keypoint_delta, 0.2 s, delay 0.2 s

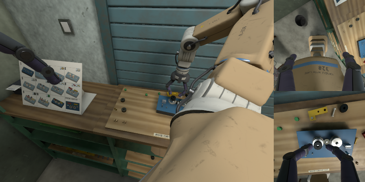R 223 432 486, 0 100 0, 93 0 -36, 36, tips 0 -27 146, 0 26 147. L -188 106 102, 0 100 0, 58 0 81, 126, tips 0 75 146, 0 -74 147. Base. Head -54 40. Camera 544, 0 65 76, 100 0 0

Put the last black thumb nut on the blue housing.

R543502528519500530479499468t500500500i500500500 L500500501501500500501500500 B500500500 E500500
